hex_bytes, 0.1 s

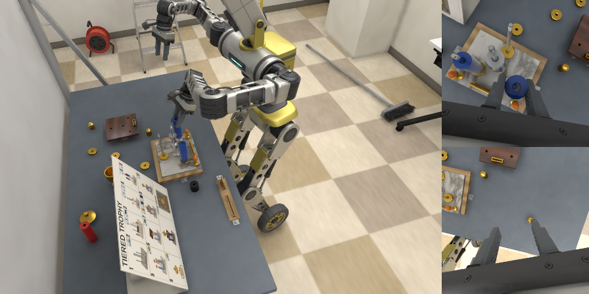R -302 813 1345, -22 96 -19, -66 0 75, 50. L -224 944 1032, -43 86 -26, -52 0 86, 31. Base. Camera 1106, -3 73 68, 100 4 0

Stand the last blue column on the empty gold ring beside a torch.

8008008008008008008B67B37F487D800800800CF2800800800
